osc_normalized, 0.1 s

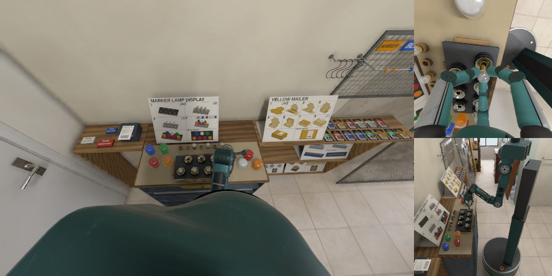R 404 82 106, 1 0 -100, -100 -7 -1, 18, tips 0 -16 151, 15 9 152, -16 9 152. Base. Head 25 55. Camera 94 30 801, 51 25 -82, 43 -90 0

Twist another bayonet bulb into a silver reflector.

[0.000, 0.001, -0.021, 0.000, 0.000, 0.000, 0.95, 0.000, 0.000, 0.000, 0.000, 0.000, 0.000, 0.000, 0.000, 0.000, 0.000, 0.000, 0.000, 0.000, 0.000]
